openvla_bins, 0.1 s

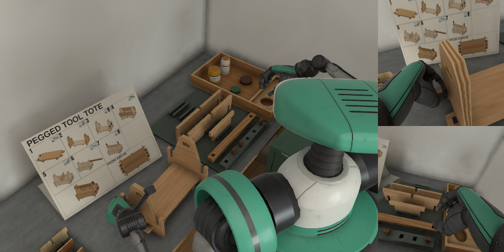R 295 -139 1474, -46 74 49, -66 -66 37, 28, tips 15 25 124, 21 68 125, 4 69 125, -12 69 122, -28 71 109. L -185 271 1240, 22 35 91, 82 43 -37, 7, tips 15 -32 124, 15 -63 125, 7 -45 63, -10 -43 56, -22 -42 50. Base. Camera 1131, 0 -71 -70

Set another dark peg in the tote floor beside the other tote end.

128 128 128 128 128 128 75 128 128 128 128 128 128 128 128 128 128 128 128 128 128 128 129 130 130 124 126 131 0 128 128 128 128 128 128 128 128 128 128 128 128 128 128 128 128 128 128
